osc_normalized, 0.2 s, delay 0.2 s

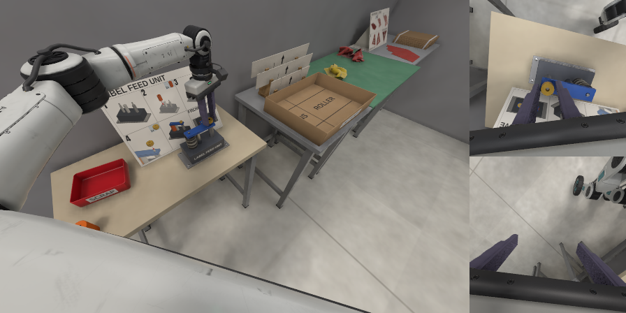R 334 -496 342, 0 0 -100, 0 100 0, 128. L 610 241 152, 0 0 -100, -96 27 0, 35. Camera 144 19 542, 61 15 -78, 24 -97 0

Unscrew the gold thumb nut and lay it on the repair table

[0.000, 0.000, 0.000, 0.000, 0.000, 0.000, -1.00, -0.001, -0.001, -0.001, -0.002, -0.002, -0.652, 0.45]
